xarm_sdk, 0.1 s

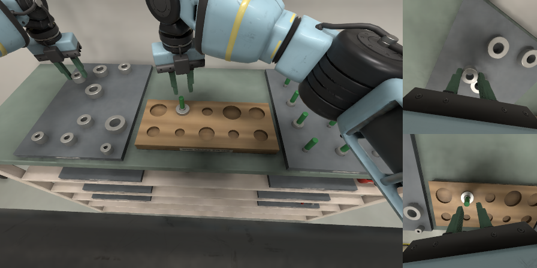R 550 70 118, 1 0 -100, 28 -96 1, 30. L 650 440 76, 5 2 -100, 30 -96 -1, 36. Base. Head 3 56. Camera 185 3 438, 56 2 -83, 4 -100 0
right.set_servo_cartesian([550.3, 70.4, 118.2, 179.7, -0.7, 16.0])
right.set_gripper_position(232)
left.set_servo_cartesian([649.8, 440.3, 75.8, -179.7, -3.3, 17.2])
left.set_gripper_position(278)
base.move(0.0, 0.0, 0.0)
head.move(2.6, 56.0)

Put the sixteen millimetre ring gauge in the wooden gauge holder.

right.set_servo_cartesian([551.1, 63.5, 131.6, 179.8, -0.5, 16.0])
left.set_servo_cartesian([641.3, 427.9, 77.8, -180.1, -2.7, 16.4])
left.set_gripper_position(204)
base.move(-0.1, 0.2, 0.0)
